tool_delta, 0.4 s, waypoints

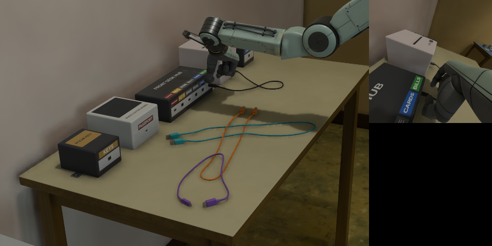R 69 749 1953, -22 96 16, 60 0 80, 14, tips 21 32 129, 23 78 130, 8 53 82, -13 50 72. Base. Camera 805, -2 42 91, 100 5 0

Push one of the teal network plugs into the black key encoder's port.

R448486467495499498523t496482513i496516508m500500508r500498507 B500500500
